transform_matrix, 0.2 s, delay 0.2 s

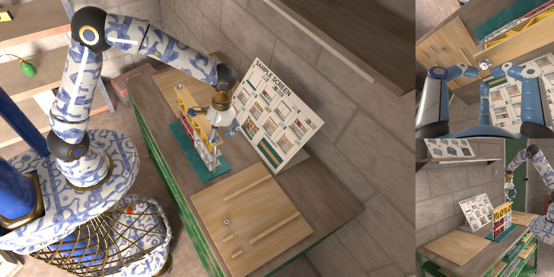R 496 -130 270, 0 -1 -100, 85 53 -1, 26, tips 0 -21 133, 18 10 133, -18 10 133. Base. Camera 202 -577 992, 28 51 -81, 88 -48 0
matrix: -0.533 0.846 -0.003 0.496 0.846 0.533 -0.010 -0.130 -0.007 -0.008 -1.000 0.270; gripper: 0.026; thumb: 0.000 -0.021 0.133; index: 0.018 0.010 0.133; middle: -0.018 0.010 0.133
base: 0.000 0.000 0.000

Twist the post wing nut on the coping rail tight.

matrix: -0.979 0.205 -0.001 0.497 0.205 0.979 -0.011 -0.122 -0.001 -0.011 -1.000 0.270; middle: -0.018 0.011 0.133
